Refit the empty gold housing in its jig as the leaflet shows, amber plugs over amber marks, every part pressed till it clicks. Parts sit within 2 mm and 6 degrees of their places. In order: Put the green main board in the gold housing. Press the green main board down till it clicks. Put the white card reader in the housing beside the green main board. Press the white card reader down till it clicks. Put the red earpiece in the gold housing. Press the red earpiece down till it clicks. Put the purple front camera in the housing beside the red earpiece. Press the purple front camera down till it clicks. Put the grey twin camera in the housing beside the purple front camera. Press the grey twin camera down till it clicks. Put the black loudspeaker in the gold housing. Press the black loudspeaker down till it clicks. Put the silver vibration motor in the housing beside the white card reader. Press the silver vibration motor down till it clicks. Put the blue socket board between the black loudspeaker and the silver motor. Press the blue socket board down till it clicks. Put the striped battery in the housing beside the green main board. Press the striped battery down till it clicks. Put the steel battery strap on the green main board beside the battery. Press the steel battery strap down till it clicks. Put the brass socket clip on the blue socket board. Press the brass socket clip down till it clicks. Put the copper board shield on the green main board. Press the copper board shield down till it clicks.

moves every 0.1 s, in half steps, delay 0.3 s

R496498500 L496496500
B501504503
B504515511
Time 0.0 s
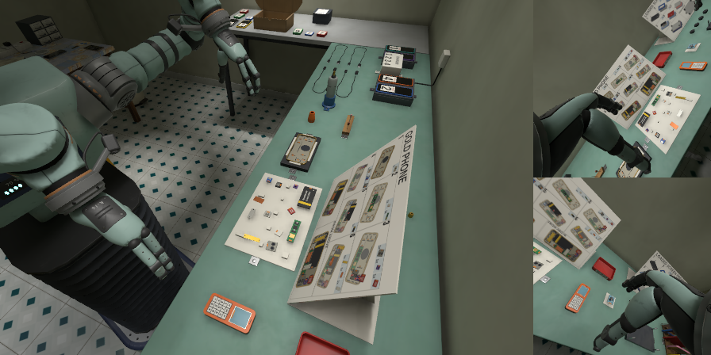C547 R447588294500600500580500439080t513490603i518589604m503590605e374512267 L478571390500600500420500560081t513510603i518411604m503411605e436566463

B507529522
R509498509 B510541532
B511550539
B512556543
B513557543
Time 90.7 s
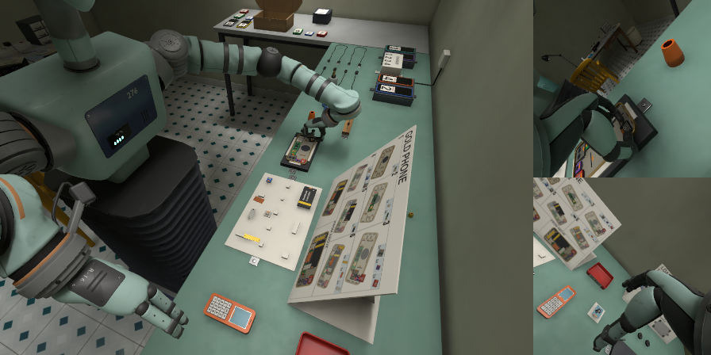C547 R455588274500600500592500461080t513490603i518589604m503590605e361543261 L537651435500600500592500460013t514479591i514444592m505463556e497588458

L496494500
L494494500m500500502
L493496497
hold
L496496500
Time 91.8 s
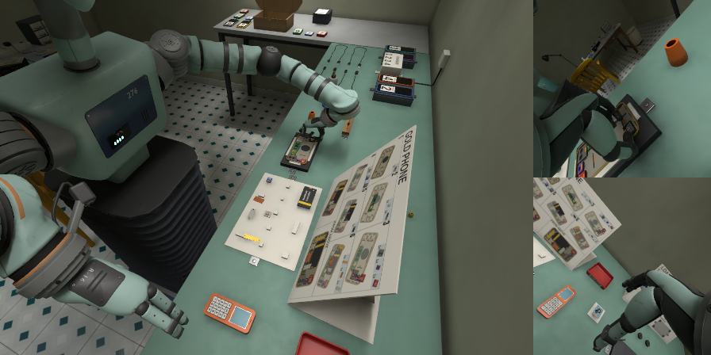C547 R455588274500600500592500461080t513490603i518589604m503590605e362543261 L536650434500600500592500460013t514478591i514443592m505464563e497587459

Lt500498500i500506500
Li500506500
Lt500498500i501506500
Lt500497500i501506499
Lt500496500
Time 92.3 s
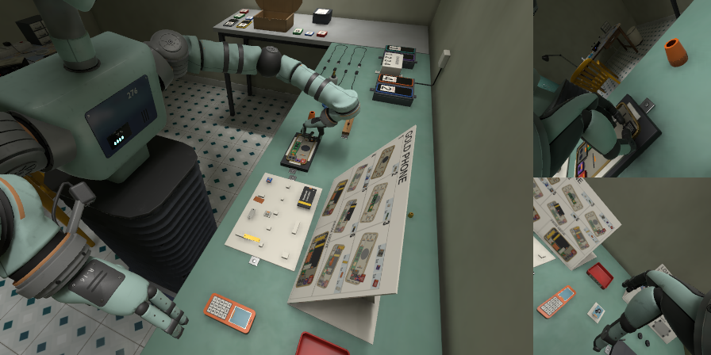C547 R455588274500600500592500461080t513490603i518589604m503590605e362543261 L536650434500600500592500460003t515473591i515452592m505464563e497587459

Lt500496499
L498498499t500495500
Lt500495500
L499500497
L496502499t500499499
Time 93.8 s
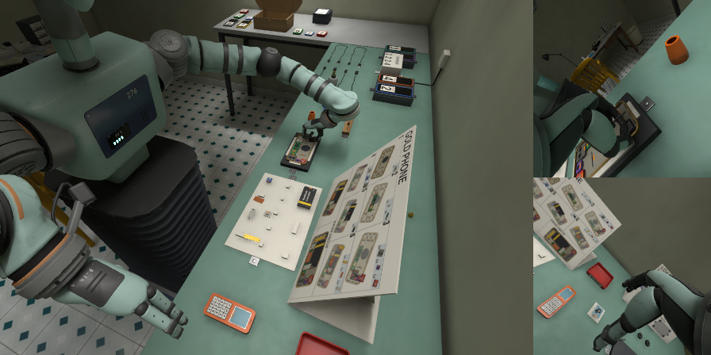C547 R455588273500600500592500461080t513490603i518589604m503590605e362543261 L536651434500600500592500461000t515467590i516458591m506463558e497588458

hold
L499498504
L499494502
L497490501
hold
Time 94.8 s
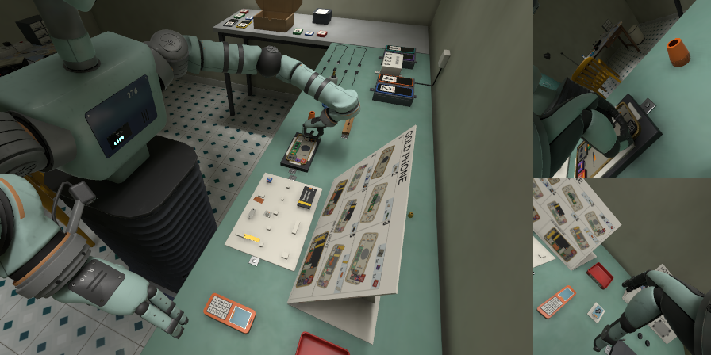C547 R455588274500600500592500461080t513490603i518589604m503590605e361543261 L536650434500600500592500462000t515467590i516458591m506463558e497587459

hold
L497498501
L499500502
hold
L498500499
Lt500498499i500501499
L497498501
L497500501
L497502501
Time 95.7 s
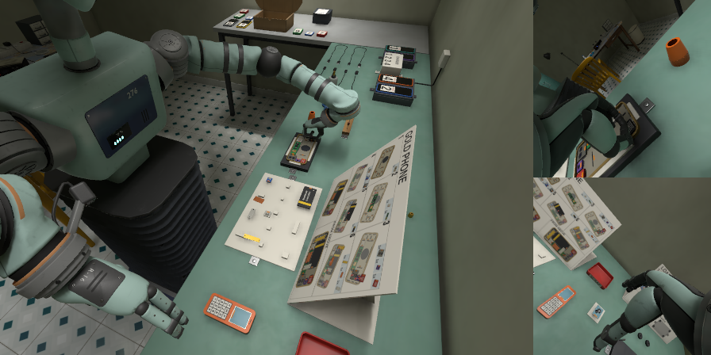C547 R455588274500600500592500461080t513490603i518589604m503590605e362543261 L536651434499600500592501462000t515467590i516458591m506463558e497588458

L497502501500504500500
L497502501500506500500
L499506502
L499510502i500502499
L497514501
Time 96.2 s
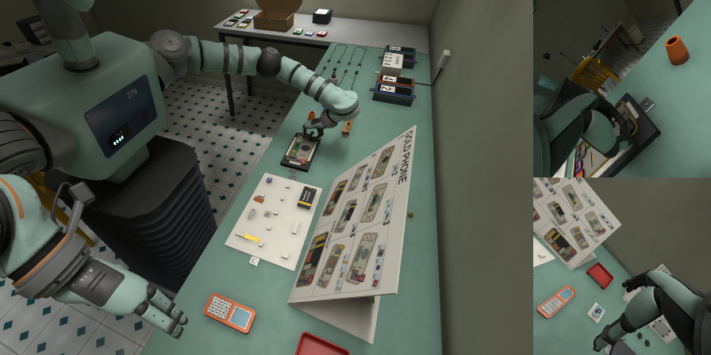C547 R455588273500600500592500461080t513490603i518589604m503590605e362543261 L536651434500600500592500460000t514467590i516458591m506463558e497588458

L499516502
L499516502
hold
L499508502
L499500502
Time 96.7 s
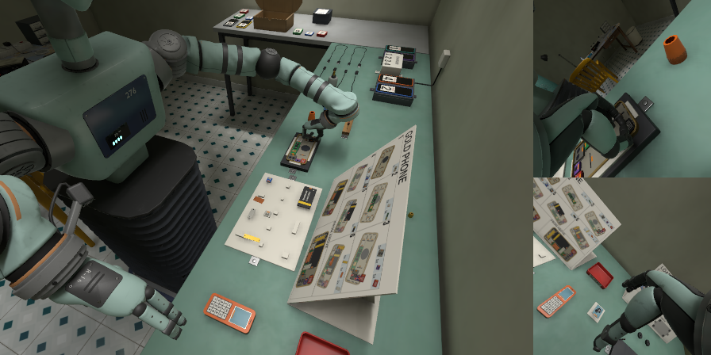C547 R454588273500600500592500461080t513490603i518589604m503590605e362543261 L536652434500600500591500460000t514467589i516458589m506463558e497589457

L499492502
L499486502
L497488501
hold
hold
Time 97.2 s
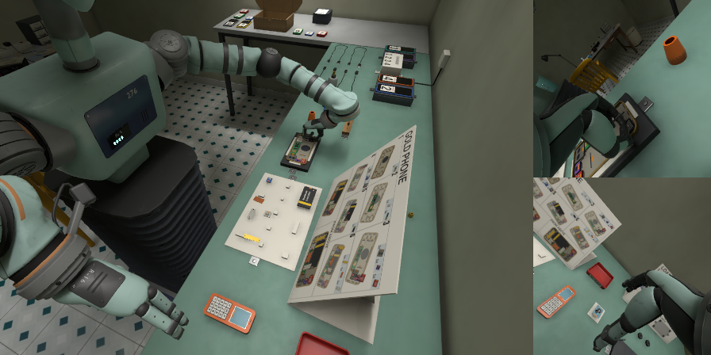C547 R455588273500600500592500461080t513490603i518589604m503590605e362543261 L536651434499600500591501459000t514467590i516458591m506463558e497588458

hold
L494492493
L486486480500502500500t500502500i499497500m500500501
L471478452500504500500t499510502i498487501m500500502
L457472423498506499500t499515501i497481501e510474480
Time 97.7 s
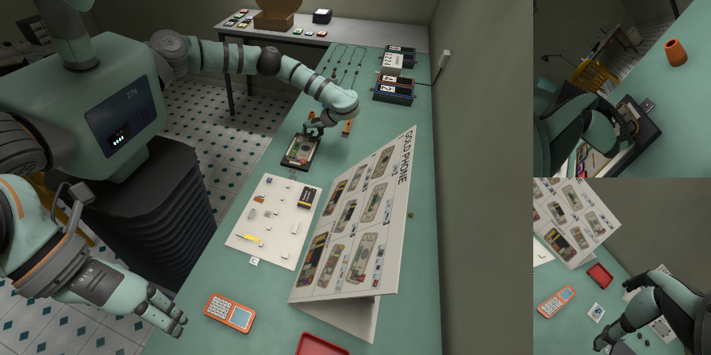C547 R455588274500600500592500461080t513490603i518589604m503590605e361543261 L536650434499600500591501459000t514467590i516458591m506463558e497587459

L449474405498508499500t499515501i498483500m500500502e513476466
L445482399500508500500m500500503
L444492397500508500500t500504499
L444496395499506502500
L444496397499506502500
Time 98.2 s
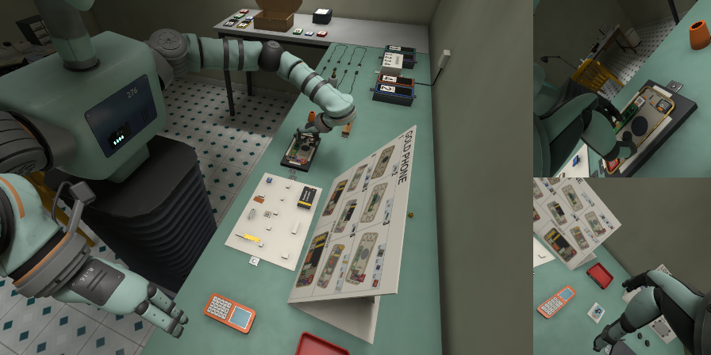C547 R455588274500600500592500461080t513490603i518589604m503590605e362543261 L526645416501600500589500454018t513482591i514440592m506464560e500582453

L443496398498508499500
L443496398498508499500
L443498398499508502500
L448498403499508502500
L451498410498508499500
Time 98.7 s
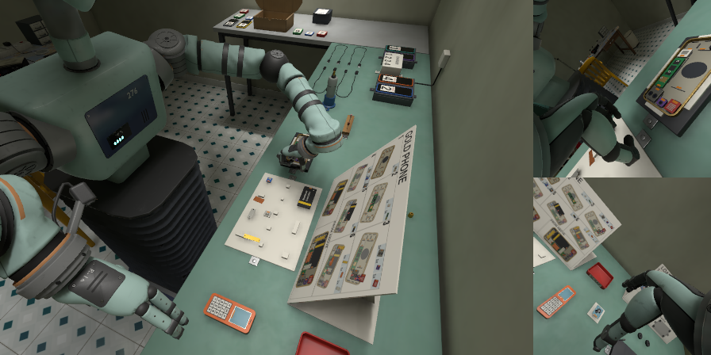C547 R455588273500600500592500461080t513490603i518589604m503590605e362543261 L511645387501600500585500448021t513484590i514437591m506464562e501584433

L455498422498506499500
L463498436498506499500
L472502455498506499500
L482506469498506499500
L491504484
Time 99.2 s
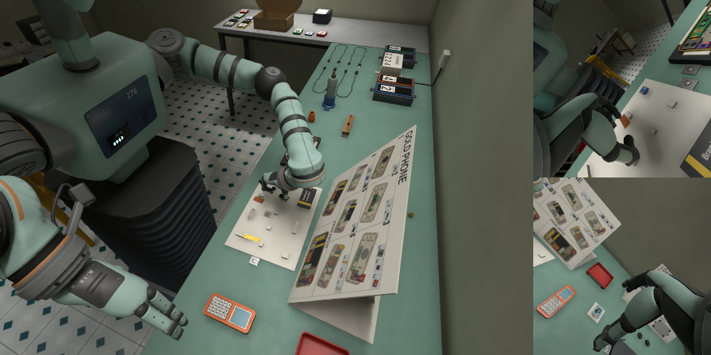C547 R455588273500600500592500461080t513490603i518589604m503590605e362543261 L497645361500600501581501442021t513484590i514437591m506464562e496585411

L496500494
hold
hold
hold
hold
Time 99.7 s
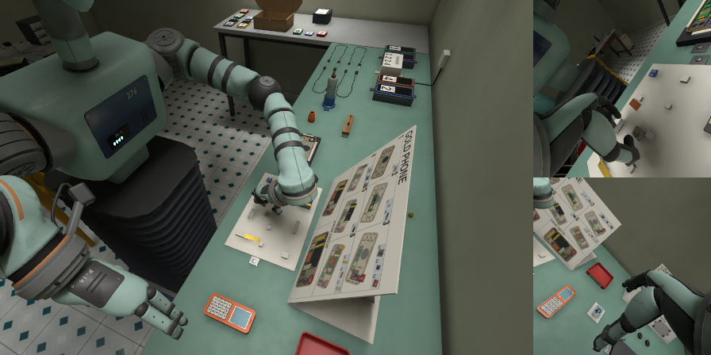C547 R455588273500600500592500461080t513490603i518589604m503590605e362543261 L494646355500600500579500439021t513484590i514437591m506464562e494586406

hold
hold
L500496504
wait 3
L497508503
L496520505
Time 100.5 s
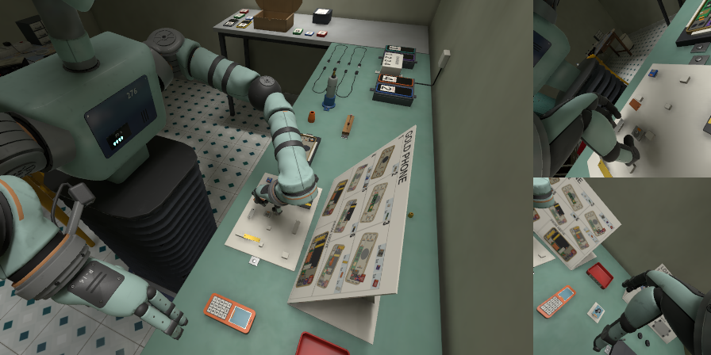C547 R455588273500600500592500461080t513490603i518589604m503590605e362543261 L494646355500600500580500439021t513484590i514437591m506464562e494586406

L497526503
L499528504500498500500
L499524504
L497518503
L497510503
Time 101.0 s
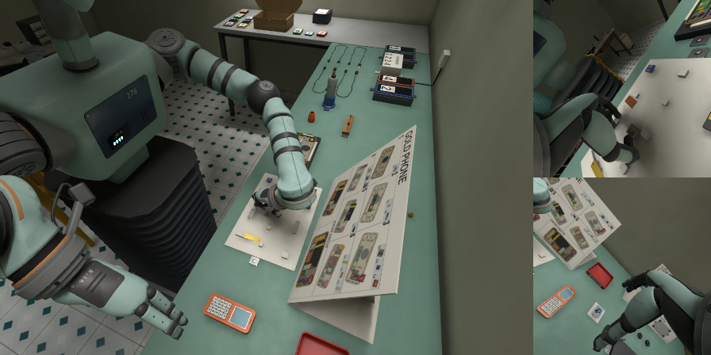C547 R455588273500600500592500461080t513490603i518589604m503590605e362543261 L494652355500600500580500440021t513484590i514437591m506464562e492590406

L499504502
hold
hold
hold
Lt501495500i501505500
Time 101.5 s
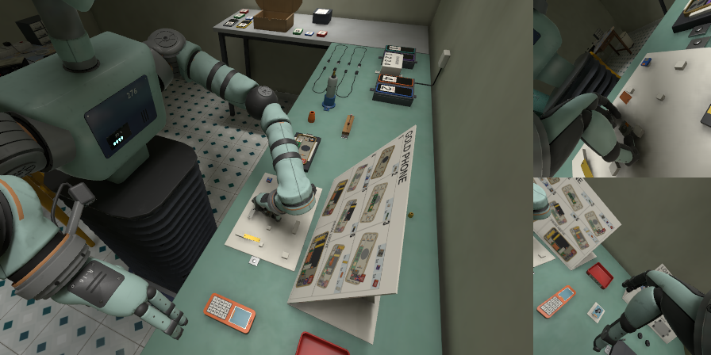C547 R455588273500600500592500461080t513490603i518589604m503590605e362543261 L494655355500600500580500440021t513484590i514437591m506464562e491593405

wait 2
Li500504500
Lt500499500i500504500
Lt500498500i500504500
Lt500497500i500504500
Lt500497500i500504501
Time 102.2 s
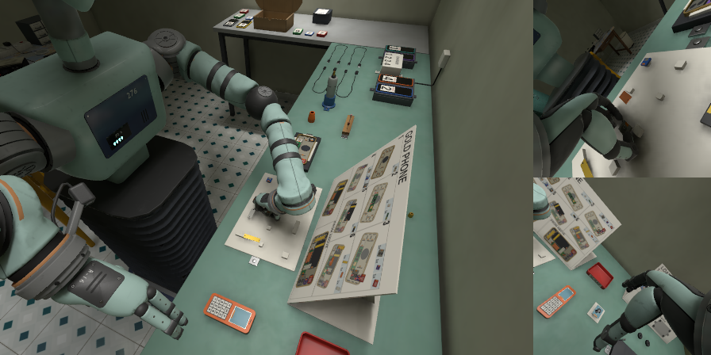C547 R455588273500600500592500461080t513490603i518589604m503590605e362543261 L494655355500600500580500440013t514479590i514443591m506464562e491593405

Lt500497500i500504501
Lt500500499i500501499
Lt500497498i500503498m500500499
Lt501494497i501505497m500500497
hold
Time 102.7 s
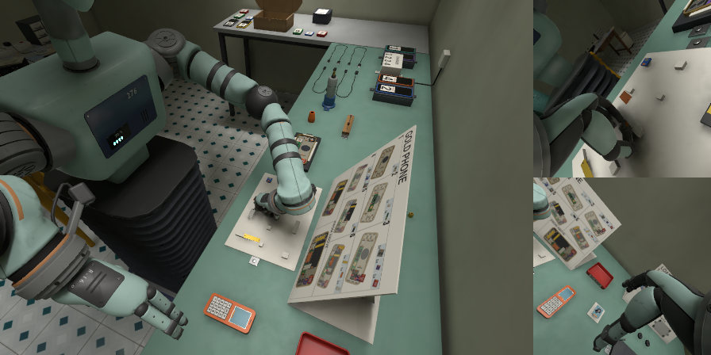C547 R455588273500600500592500461080t513490603i518589604m503590605e362543261 L494655355500600500580500440009t514477591i515447592m506464562e491592405

Lt501493498i501506498m500500497
L499498504m500500497
hold
Lm500500497
L499496502
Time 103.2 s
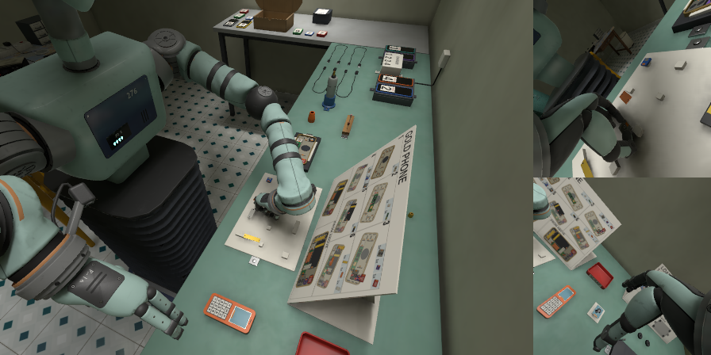C547 R455588273500600500592500461080t513490603i518589604m503590605e362543261 L494655355500600500580500440008t514476591i515448591m506463559e491592405

L499492504
L499482504t501493497i501506497m500500498
L499470502
L500464504500496500500
L500462511500488500500m500499499
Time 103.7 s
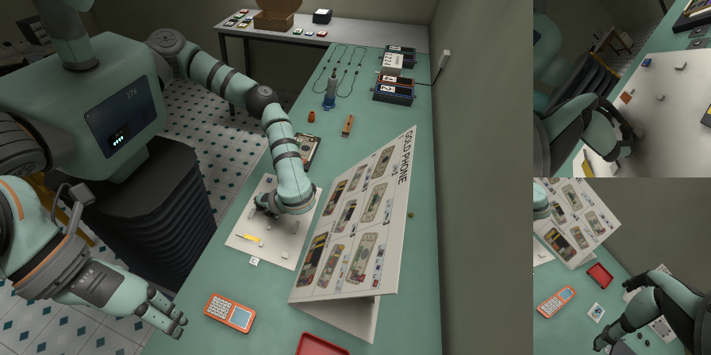C547 R455588273500600500592500461080t513490603i518589604m503590605e362543261 L494654355500600500580500440008t514476591i515448592m506463555e492591406

L507468526500472500500
L516478547499452502500
L523488563499436502500
L526494570500428500500
L526498572500426500500
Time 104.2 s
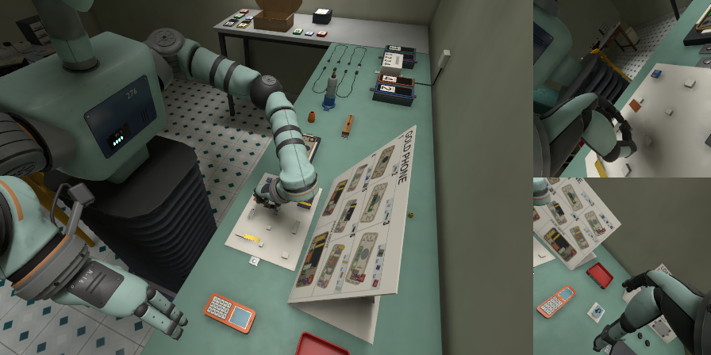C547 R455588273500600500592500461080t513490603i518589604m503590605e362543261 L495646359500600500589500453009t514476591i515448592m506463553e497587416

L526498572499426502500
L526498570499426502500
L526498570500426500500
L526498570500426500500
L526498570499426502500e469482602
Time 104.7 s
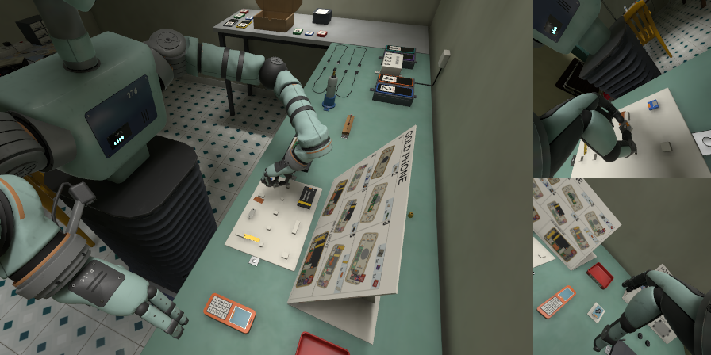C547 R455588273500600500592500461080t513490603i518589604m503590605e361543261 L503645377500600500598500521009t514476591i515448592m506462553e499588449

L526496570499426502500
L526496570500426500500
L526498570500426500500
L526498570500426500500
L526498570498426499500
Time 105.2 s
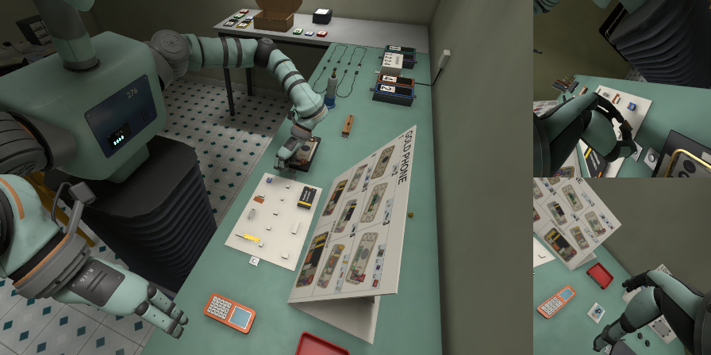C547 R455588274500600500592500461080t513490603i518589604m503590605e361543261 L510645397500600500560500580009t514476591i515448592m506462553e490583477

L526498570498426499500
L525498568500426500500
L525498568500426500500
L525496568500426500500
L524496565500426500500
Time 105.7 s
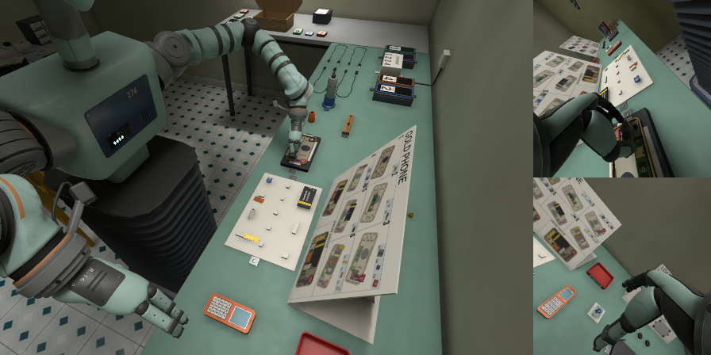C547 R455588274500600500592500461080t513490603i518589604m503590605e362543261 L518645416500600500492500600009t514476591i515448592m506462553e477572494

L521498557500426500500
L517502550500428500500
L515506538501434498500
L513510528501444498500
L508510518501460498500
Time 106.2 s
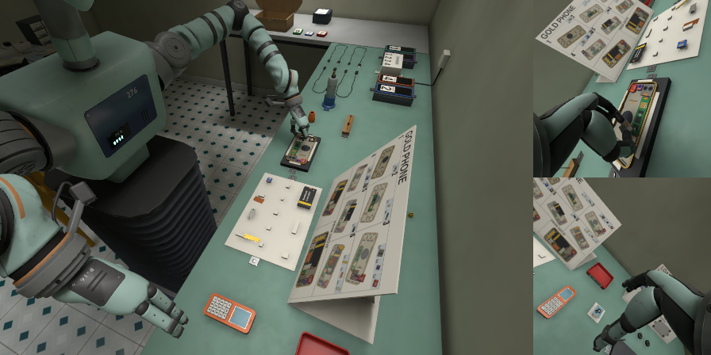C547 R455588274500600500592500461080t513490603i518589604m503590605e362543261 L525645434499600500429499571009t514476591i515448592m506462553e469563500

L503506508501478498500
L501502503500490500500
L499500502500496500500
hold
hold
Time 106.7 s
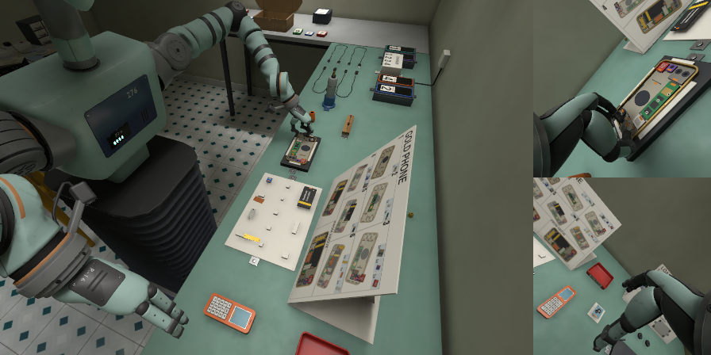C547 R455588274500600500592500461080t513490603i518589604m503590605e362543261 L527648439500600500408500539009t514476591i515448592m506462553e469566500

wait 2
L496496499
hold
L498498499
L498498499
hold
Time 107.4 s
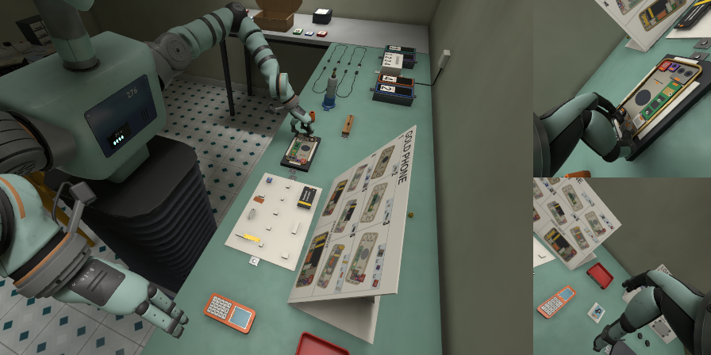C547 R455588274500600500592500461080t513490603i518589604m503590605e362543261 L527648439500600500408500538009t514476591i515448592m506462553e469566500

hold
L499502502500506500500
L502506501500512500500
L502506501500510500500
L499506502
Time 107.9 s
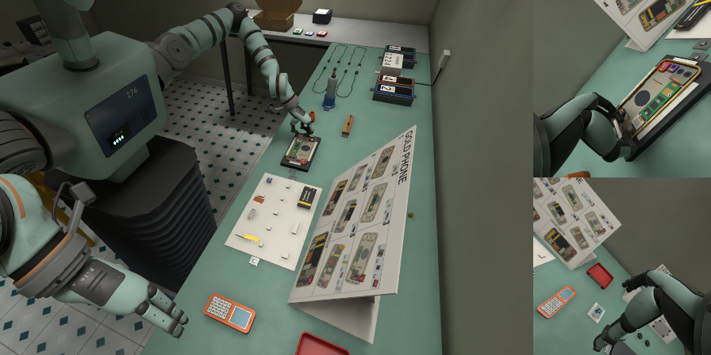C547 R455588274500600500592500461080t513490603i518589604m503590605e362543261 L527649439500600500408500540009t514476591i515448592m506462553e469566500

L497502501
hold
hold
Lt502493497i501506498
Lt502494497i501505498
Lt500498499i500502499
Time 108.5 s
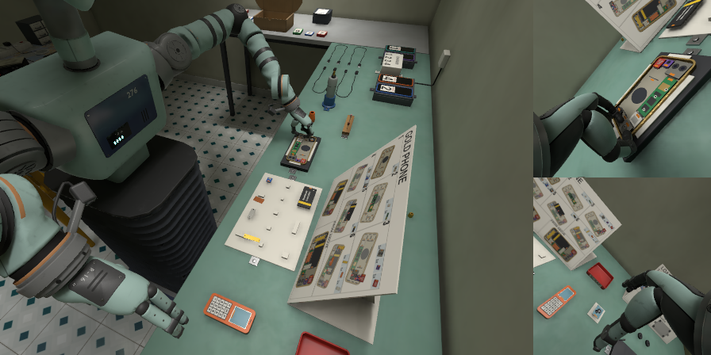C547 R455588274500600500592500461080t513490603i518589604m503590605e362543261 L528651439500600500410500544009t514476591i515448592m506462553e469567500

Lt499501500i500499500
Lt499502500
Lt499503500i500498500
Li499495500m500501503
Lt500501500m500501506
